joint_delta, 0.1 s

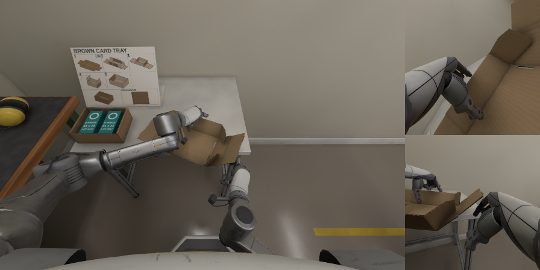R joints -12 21 -55 117 -63 -66 110, 431 -101 28, 61 25 -75, 72 -56 41, 27, tips 15 21 122, 17 81 123, 7 47 80, -11 43 71. L joints 38 34 -63 98 6 -34 37, 671 19 49, 42 -15 -90, -58 72 -39, 66, tips 9 6 133, 17 -106 136, 7 -47 80, -11 -43 71. Torso joints 757. Base. Head 0 52. Camera 129 1 648, 61 0 -79, 0 -100 0

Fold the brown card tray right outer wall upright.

R499500500498498500502499t500499500i500500500m500500500r500500500 L508498498472525497502506t499503501i499494498m500500500 B500500500
